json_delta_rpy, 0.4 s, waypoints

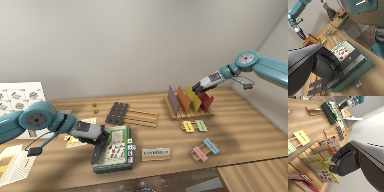R 538 -366 176, 34 -2 -94, -1 100 -2, 13, tips 15 33 124, 21 61 126, 4 61 126. L 355 158 113, 2 -3 -100, 2 100 -3, 21, tips 14 -28 124, 21 -64 125, 5 -64 126. Base. Head -7 44. Camera 156 -10 551, 72 -9 -69, -13 -99 0

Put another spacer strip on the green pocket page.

{"right": {"position": {"x": 6.0, "y": -0.7, "z": -17.5}, "rotation": {"roll": 0.0, "pitch": 0.0, "yaw": -0.1}, "thumb": {"thumb_x": 0.1, "thumb_y": -0.1, "thumb_z": 0.0}, "index": {"index_x": 0.0, "index_y": 0.7, "index_z": -0.1}, "middle": {"middle_x": 0.0, "middle_y": 0.4, "middle_z": -0.6}}, "left": {"position": {"x": -0.3, "y": 0.5, "z": -15.4}, "rotation": {"roll": 0.0, "pitch": 0.0, "yaw": 0.2}, "grip": 0.06, "thumb": {"thumb_x": 2.0, "thumb_y": -5.0, "thumb_z": -1.0}, "index": {"index_x": -0.4, "index_y": 2.0, "index_z": -0.5}, "middle": {"middle_x": 0.0, "middle_y": 3.0, "middle_z": -1.0}}, "base": {"forward": 0.1, "left": 0.0, "turn_left": 0.0}}
